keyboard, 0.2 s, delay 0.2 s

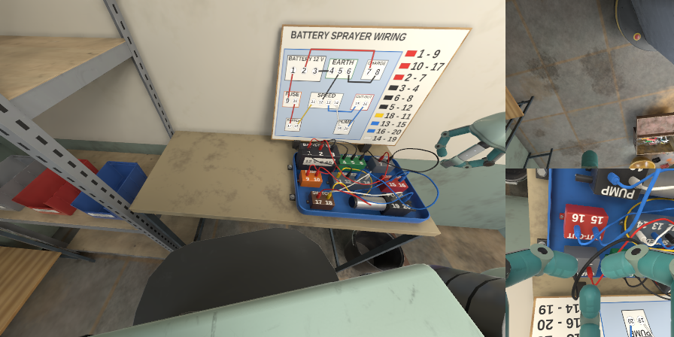R 524 342 310, -17 98 11, -89 -20 41, 23, tips 0 -19 133, 16 9 132, -17 10 133. L -411 207 51, 0 100 0, 98 0 17, 142, tips 0 82 147, 71 -41 147, -71 -41 147. Base. Head -10 50. Camera 534, 0 77 64, 100 0 0

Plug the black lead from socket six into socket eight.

R> a39 f5 s23 i1 e3 j4 L> a1
